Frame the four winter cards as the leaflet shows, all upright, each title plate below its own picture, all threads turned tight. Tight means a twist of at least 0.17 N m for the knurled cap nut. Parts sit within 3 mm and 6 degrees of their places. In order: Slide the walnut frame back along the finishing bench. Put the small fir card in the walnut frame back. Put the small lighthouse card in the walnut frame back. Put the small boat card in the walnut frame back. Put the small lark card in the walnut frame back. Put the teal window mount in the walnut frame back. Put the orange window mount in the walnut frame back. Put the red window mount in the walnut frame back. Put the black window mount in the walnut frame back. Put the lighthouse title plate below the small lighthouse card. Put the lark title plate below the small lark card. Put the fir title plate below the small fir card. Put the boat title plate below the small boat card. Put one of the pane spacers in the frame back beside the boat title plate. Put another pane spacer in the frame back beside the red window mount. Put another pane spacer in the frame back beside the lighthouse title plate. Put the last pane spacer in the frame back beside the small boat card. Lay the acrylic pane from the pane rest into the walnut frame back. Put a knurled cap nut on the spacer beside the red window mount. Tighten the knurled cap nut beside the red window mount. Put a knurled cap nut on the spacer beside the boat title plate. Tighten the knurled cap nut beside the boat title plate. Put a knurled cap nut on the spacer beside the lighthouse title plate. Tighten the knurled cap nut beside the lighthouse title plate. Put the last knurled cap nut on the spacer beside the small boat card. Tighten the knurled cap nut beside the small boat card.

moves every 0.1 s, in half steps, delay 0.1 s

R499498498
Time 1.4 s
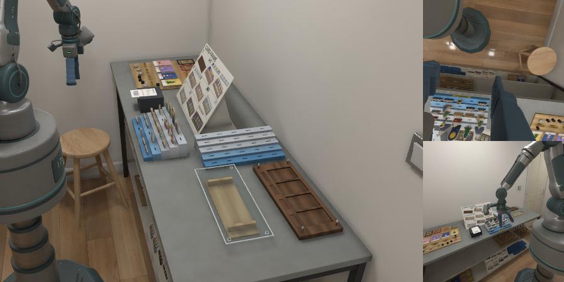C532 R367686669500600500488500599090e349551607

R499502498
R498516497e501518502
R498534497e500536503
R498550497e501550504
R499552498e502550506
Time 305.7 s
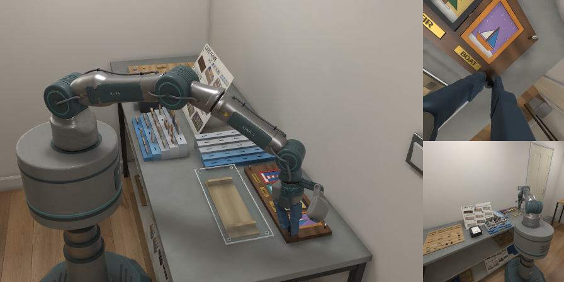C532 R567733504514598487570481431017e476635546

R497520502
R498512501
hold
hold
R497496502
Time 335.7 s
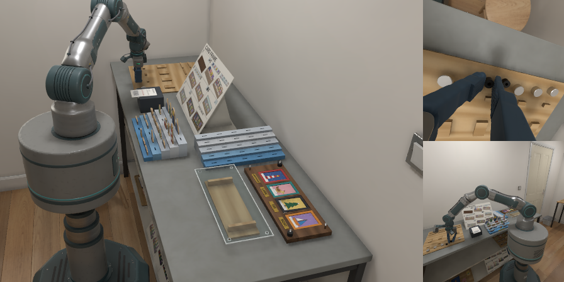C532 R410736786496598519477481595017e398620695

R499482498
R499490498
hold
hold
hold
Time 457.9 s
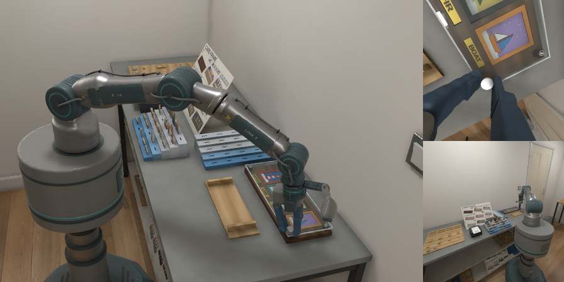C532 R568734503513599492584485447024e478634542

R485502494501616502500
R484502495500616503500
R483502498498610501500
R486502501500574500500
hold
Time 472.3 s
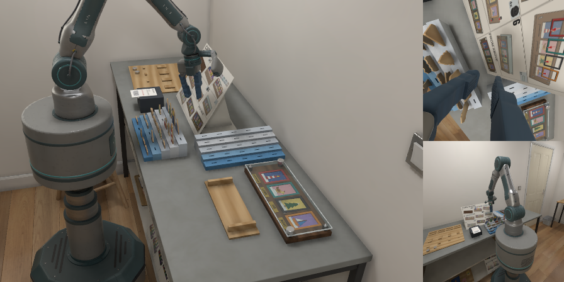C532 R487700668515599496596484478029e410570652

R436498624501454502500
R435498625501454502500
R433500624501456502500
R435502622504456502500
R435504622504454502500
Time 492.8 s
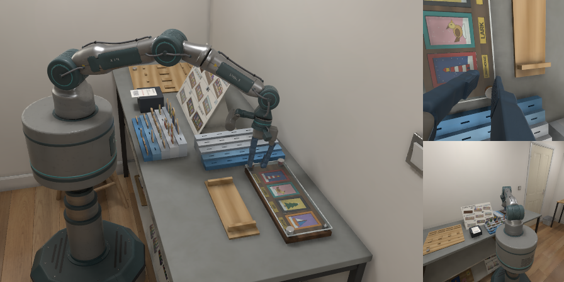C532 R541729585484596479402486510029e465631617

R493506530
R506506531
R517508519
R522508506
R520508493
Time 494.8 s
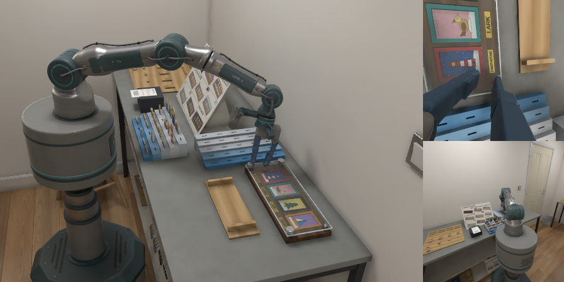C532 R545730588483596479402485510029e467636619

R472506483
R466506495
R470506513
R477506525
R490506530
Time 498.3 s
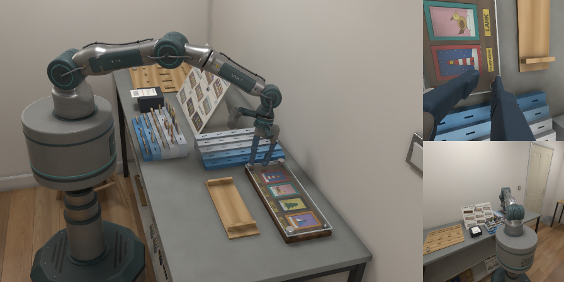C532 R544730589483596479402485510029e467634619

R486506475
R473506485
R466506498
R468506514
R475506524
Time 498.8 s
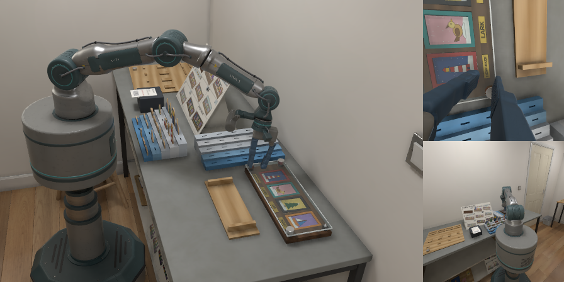C532 R540730585484596479402486510029e465630617

R492506529
R506506528
R517508519
R522508509
R518508494
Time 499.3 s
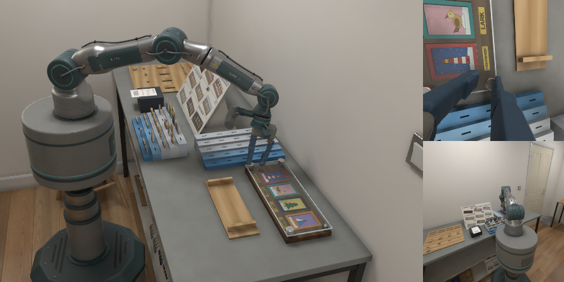C532 R542730590483596479402485510029e466632620

R511506484
R501508484
hold
hold
R495506496
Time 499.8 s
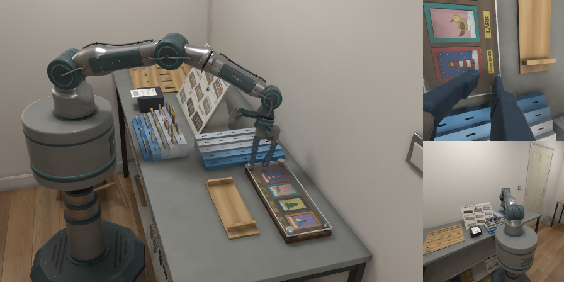C532 R544730588484596479402485510029e467635619

hold
R495500496500500500500
R492492499503500500500
R485490504510502500500
R475490514520504497500
R470494520528504497500
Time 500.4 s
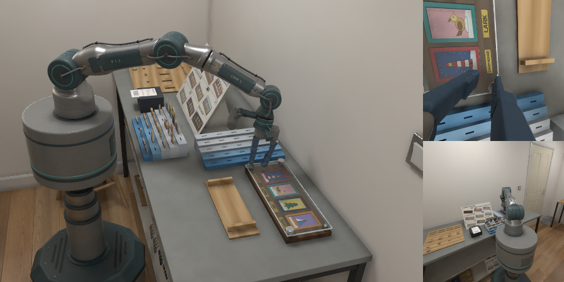C532 R543729588483597484402485510029e466633618

R470498520528504497500
R478506514520502497500
R487514510512502499500
R494518505
R495516504
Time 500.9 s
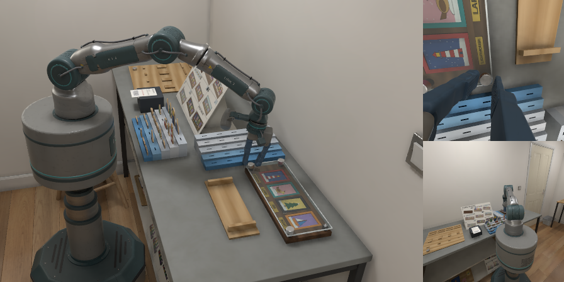C532 R538732592485599502402485510029e463628613

R497508502
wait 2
R498496501
hold
R497496500500492500500
R498498494500452500500
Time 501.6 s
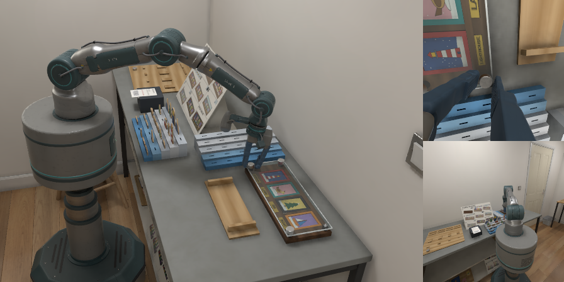C532 R538734592485599502402485510029e464629613

R499498488500410497500
R503498488500384497500
R505496486500380500500
R508498491498378501500
R511502494499386498471
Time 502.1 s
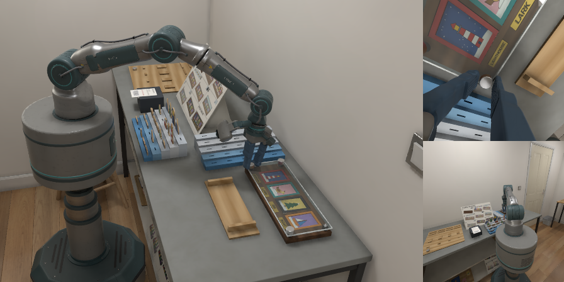C532 R538734589488599492420486442029e463627615

R507500500499426498500
R501500502500470500500
hold
R497498502500508500500
R492500503499546498500
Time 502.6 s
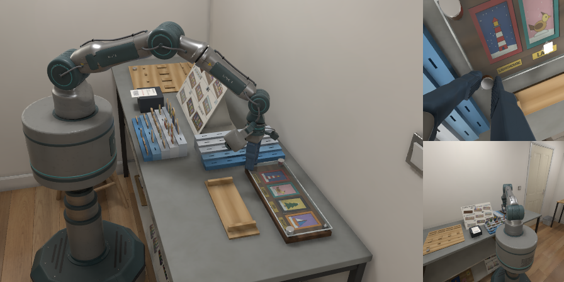C532 R540734588494599487462485409024e463624616

R489500508499588498500
R488500511500614500500
R488500514501620502500
R491500514501620502500
R494500515500620500500
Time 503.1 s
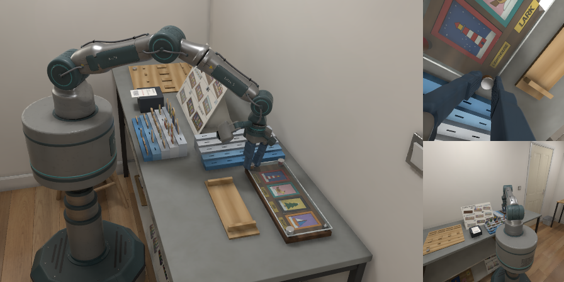C532 R539734589487599493412486455024e464628614

R498500517500620500500
R499500516501620502500
R502500516501618502500
R504500515500618500500
R507500512500620500500
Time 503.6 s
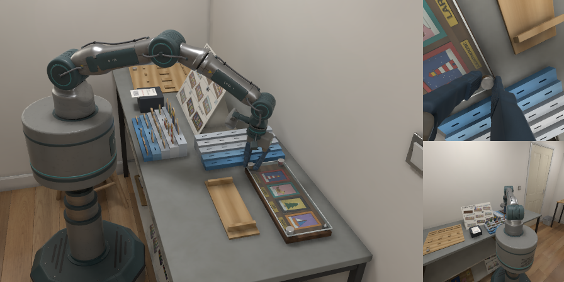C532 R539734593488599508416485552024e463630611

R508500511500620500500
R510500507500620500500
R512500506498620501500
R512500503498620501500
R512500499498620501500
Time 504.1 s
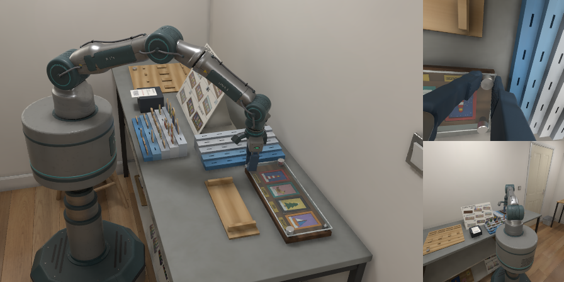C532 R542734594502599515512485598024e461624610

R511500494498620501500
R510500493498620501500
R508500491498618501500
R504500489499618498500
R500500487498618501500
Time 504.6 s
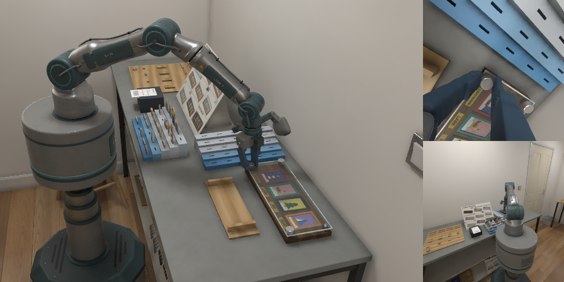C532 R545734593514599506590485541024e459619612

R498500487500618503500
R495502486498620501500
R493500488497616500500
R492502489498596501500
R490500493501578502500
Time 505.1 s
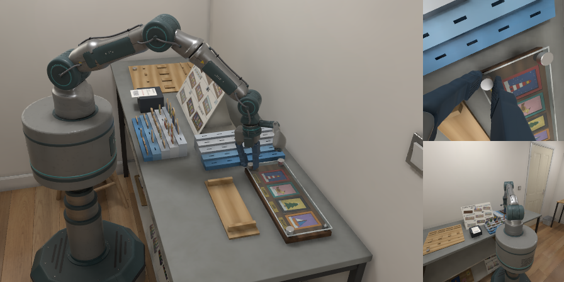C532 R545734590514599493587485453024e459618614

R491500494501568502500
R489500496501564502500
R490500497500564500500
R489500498498564501500
R489500498501564502500
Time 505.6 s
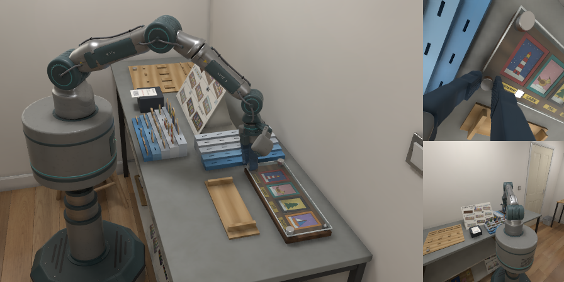C532 R543734588507599487545485412024e460619616

R490500500501560502500
R491500502501540502500
hold
hold
hold
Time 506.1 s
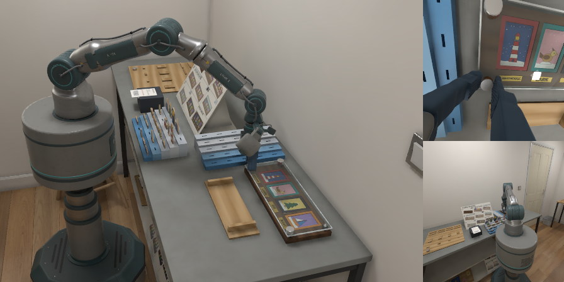C532 R542734587502599485508485401024e461621616

R494500502500500500510
R494500502500500500506
hold
hold
R498500504
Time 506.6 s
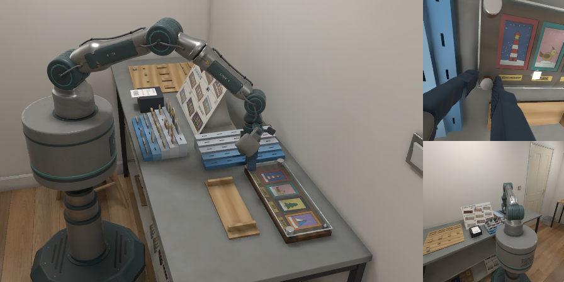C532 R542734587502599485507485401030e461621616

hold
R497494502
R498486501
R498472501
R500458500
R497456500
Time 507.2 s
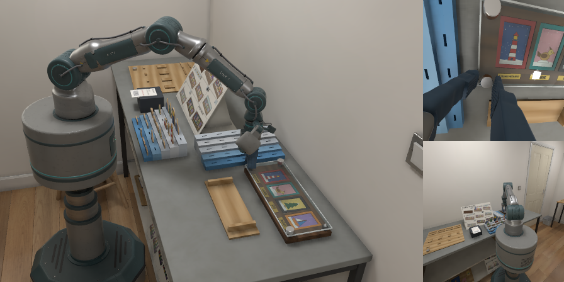C532 R542731587501599485507485401030e461620616

R498464501
R497476502
R500482503
R498488501
hold
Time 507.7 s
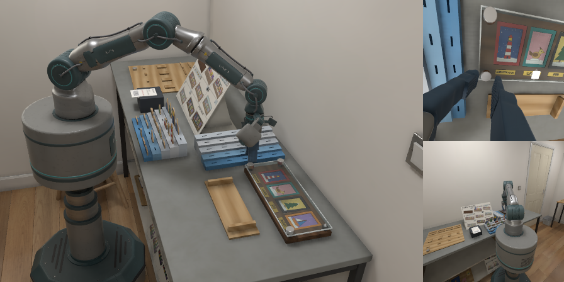C532 R542725587501599485507485401030e459616616

hold
hold
R490478510500498500500
R480456523500494500500
R462436552500480500500
R444434578500464500500
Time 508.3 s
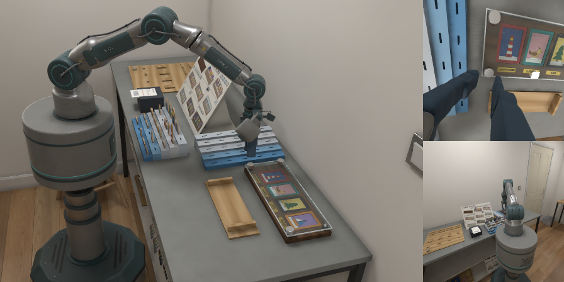C532 R540720590502599486510485402030e457612617

R431438598500454500500
R426448607500450500500
R425458610500450500500
R425466613501452502500
R426470614500452503500
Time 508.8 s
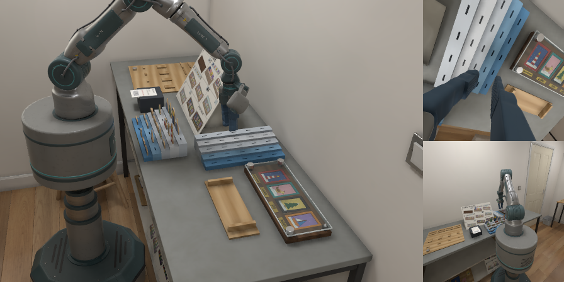C532 R523707615508599487548484414030e441590630

R427474619501452502500
R428478620501454502500
R428482620501454502500
R430486619501454502500
R430488619501454502500
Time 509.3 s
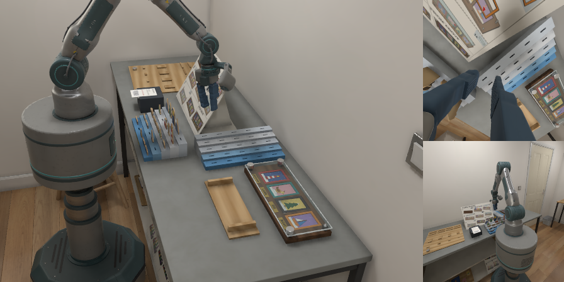C532 R505701644512599490579484440030e426577642

R431488621501454502500
R431490621504454502500
R432494622504456502500
R432496622503456500500
R432498622501456502500
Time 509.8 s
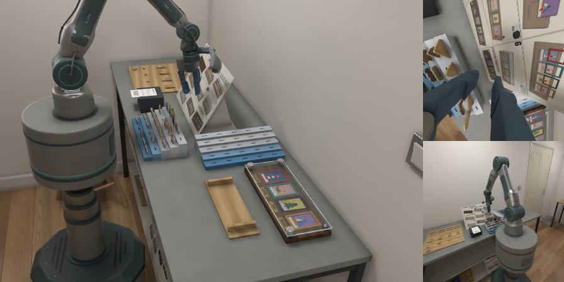C532 R487700674515599496596484475030e413571652

R432498622501454502500
R433500624502454503500
R433502624504456502500
R433504624504456502500
R432506622503456500500
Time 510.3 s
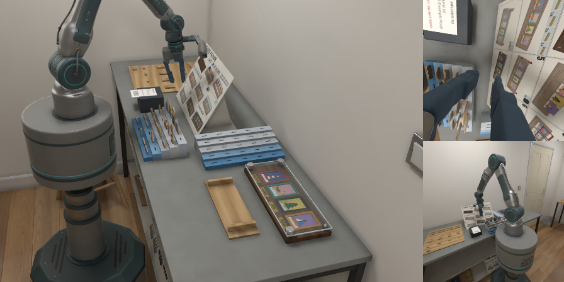C532 R469700708515599502597485517030e405570664

R435506622501454502500
R435506622501454502500
R436508624504456502500
R433510624504456502500
R435512622504456502500
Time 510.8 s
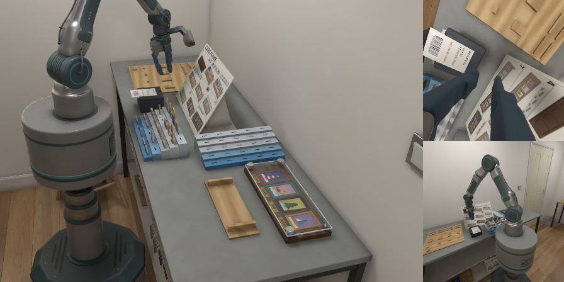C532 R454702735513599506586485550030e402573675

R435514622501454502500
R434516621501454502500
R432516622503454500500
R432516622504454502500
R432518622504454502500
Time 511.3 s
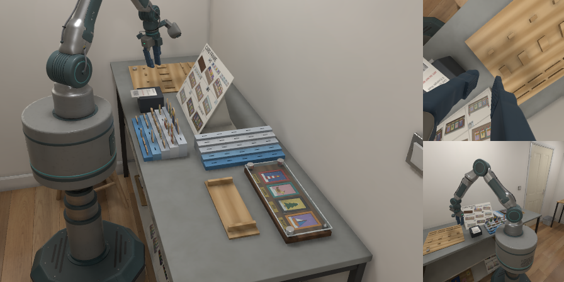C532 R437706766510599511560486579030e399580691

R435522622501454502500
R434524621501454502500
R434526621504454502500
R432528619504452502500
R431532618503452500500
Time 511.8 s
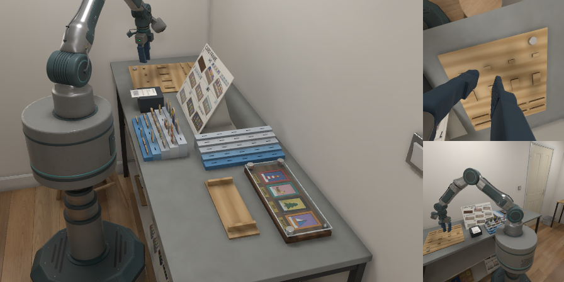C532 R420712796504599513524486596030e395594709

R430536616503452500500
R432542612504452502500
R436546604504452502500
R447550586503462500500
R458548564503476500500
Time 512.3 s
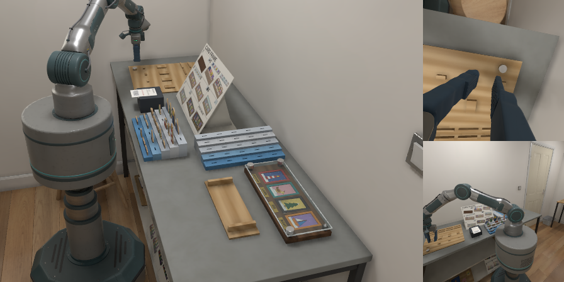C532 R404722823498599513483486598030e389616727

R475540539
R484530522
R492518509503500500500
R495512504
hold
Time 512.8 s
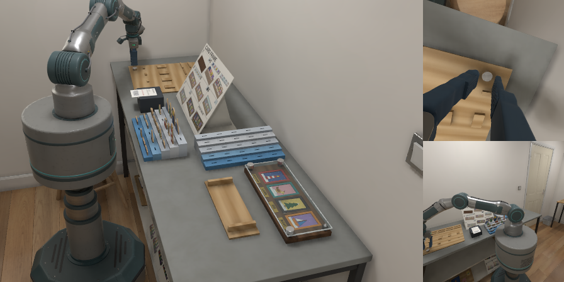C532 R399731831497599514476486596030e387632734

hold
hold
hold
R498498497
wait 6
R500496493
hold
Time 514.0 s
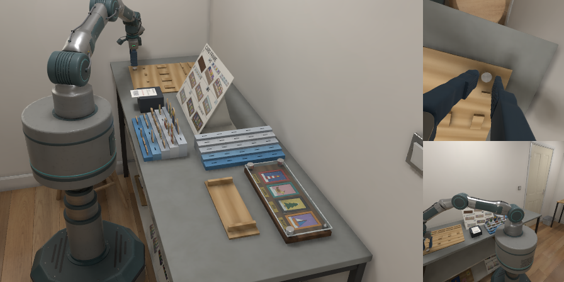C532 R399732831497599514476485596030e387632734

hold
hold
R500510500
R501522504
R501530504
R498526501
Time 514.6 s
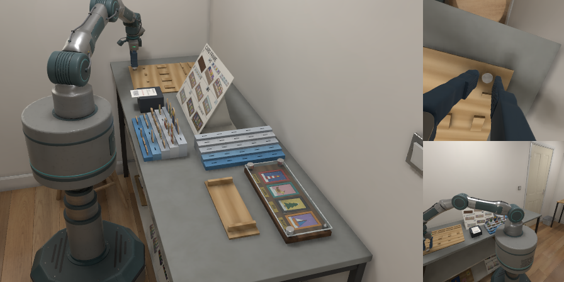C532 R399735832497599514476485596030e387635735

R499520498
R498516497
R499512496
R499508496
hold
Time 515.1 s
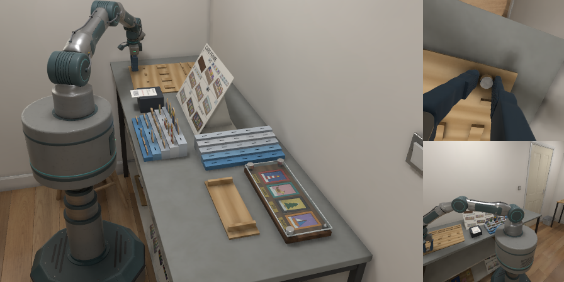C532 R399740832497599514476485596030e387638736

hold
R499498498500500500491
hold
hold
hold
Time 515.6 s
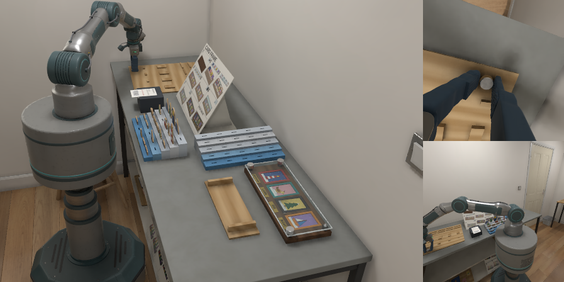C532 R399740832497599514476486596024e387639736

hold
R498498497500500500496
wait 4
R498482497
R498466497
R499456498
R499464496
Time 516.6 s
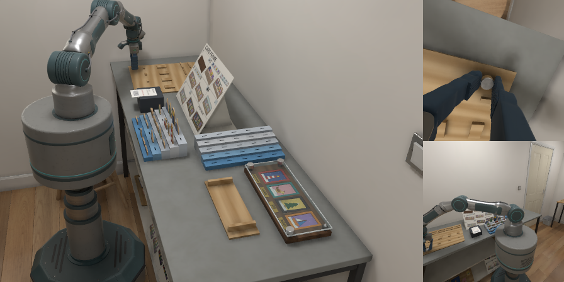C532 R399736832497599514476485596024e387637736

R500474497
R499482498
R499488498
hold
hold
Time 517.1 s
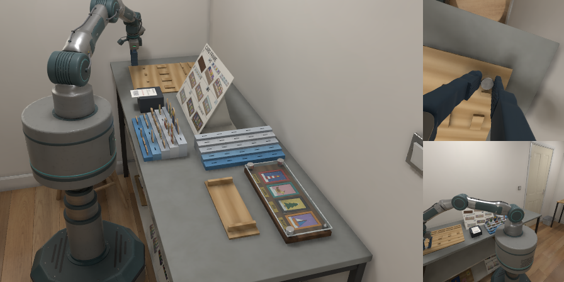C532 R399732832497599514476486596024e387634735

hold
R508482487
R518464474
R537442449
R553434427
R568440411
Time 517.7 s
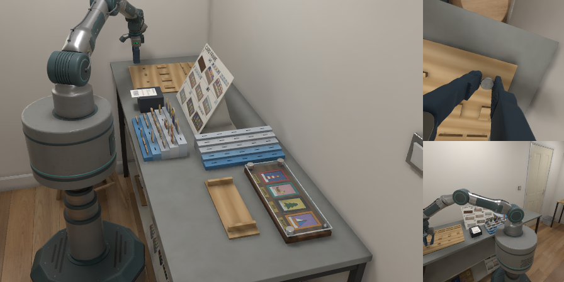C532 R404725825497599515476485596024e389625731

R576456402
R578468398
R578470398
R576462399
R576458402
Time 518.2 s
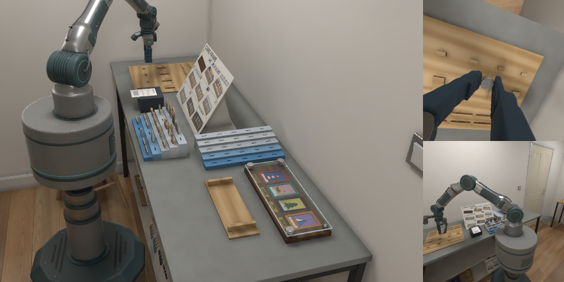C532 R424715801496599515476485596024e398603716

R576454405
R571460408
R561476421
R547494436
R532506456
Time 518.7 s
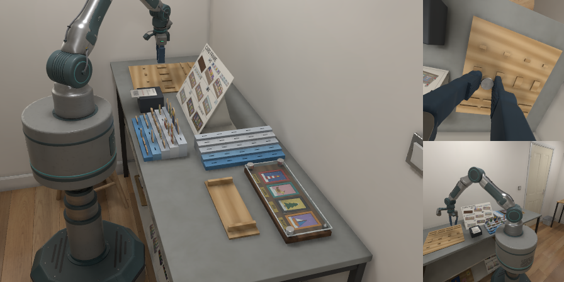C532 R442707780496599515476485596024e405590701

R521508471500500500500
R511508482
R508506487
hold
hold
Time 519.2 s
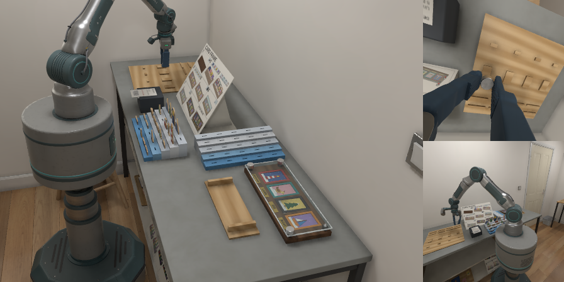C532 R446710774496599514476485596024e408590699

hold
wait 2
B501496500
B502489500
B503479500
B504470500
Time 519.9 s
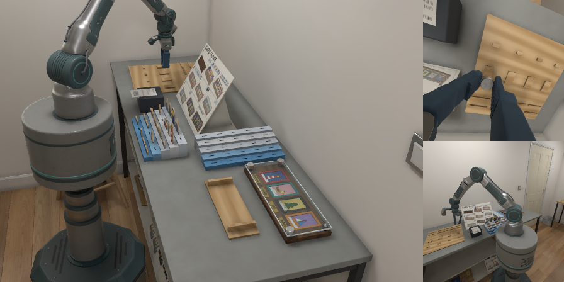C532 R447710772496599514476486596024e409590697

B506462500
B507455500
B508448499
B509441499
B510436499
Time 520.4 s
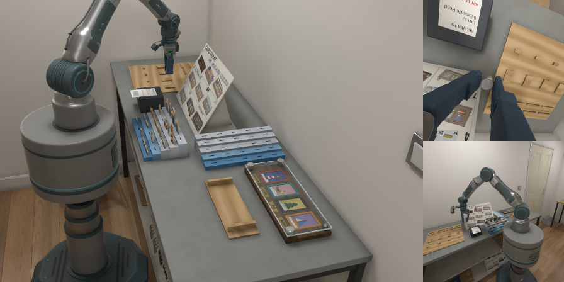C532 R454710750496599514476485596024e415590678

B510431500
B510428499
B511425499
B512425499
B512424500
